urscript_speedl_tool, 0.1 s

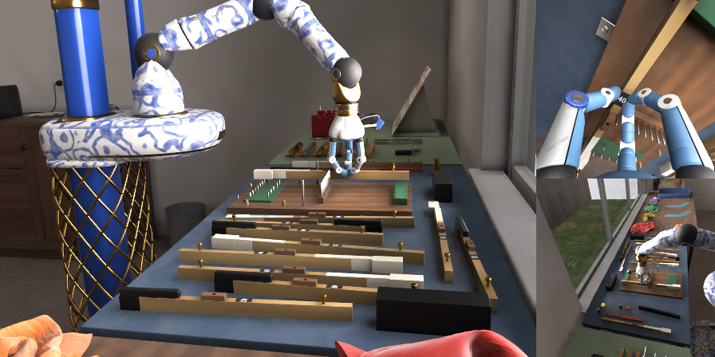R 187 314 1371, 0 100 5, -24 5 -97, 6, tips 0 -15 145, 6 7 142, -5 7 142. Base. Camera 1137, -1 23 97, 100 5 0

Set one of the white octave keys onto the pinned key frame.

speedl(in_tool([0.003, -0.007, 0.015, 0.00, 0.00, 0.00]), a=5)
rq_move(232)
set_thumb([0.000, 0.000, 0.000])
set_index([0.000, 0.000, 0.000])
set_middle([0.000, 0.000, 0.000])
set_base([0.000, 0.000, 0.00])
